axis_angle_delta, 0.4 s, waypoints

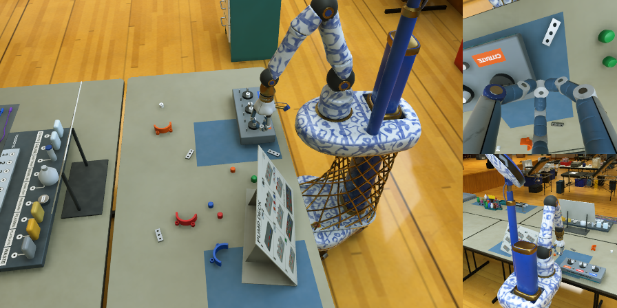R 379 25 937, 8 1 -100, 70 71 6, 15, tips 0 -14 145, 14 8 146, -14 9 146. Base. Camera 647 1328 2166, -7 -68 -73, -99 12 -1

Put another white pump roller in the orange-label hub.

position: 2.0 -6.9 -0.8; rotation: 0.06 -0.06 -1.00 14.9; gripper: 0.1; thumb: -0.1 0.6 -0.3; index: -1.1 -0.5 -0.6; middle: 1.3 -0.6 -0.7
base: 0.0 0.0 0.0
